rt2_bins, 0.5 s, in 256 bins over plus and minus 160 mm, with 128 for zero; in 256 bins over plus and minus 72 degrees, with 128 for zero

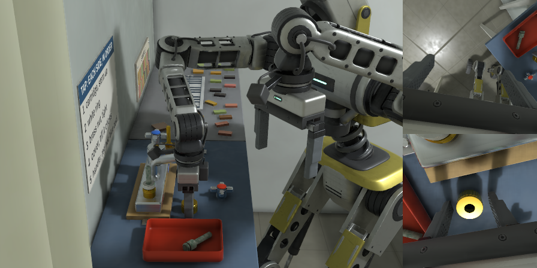R 445 -55 16, 0 0 -100, -58 -82 0, 58. L 478 292 316, 0 0 -100, 0 -100 0, 110. Base. Camera 1023 858 728, -50 -75 -43, -83 56 0

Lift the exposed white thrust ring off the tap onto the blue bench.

0 141 119 199 128 128 128 145 128 128 128 128 128 128 0 128 128 128
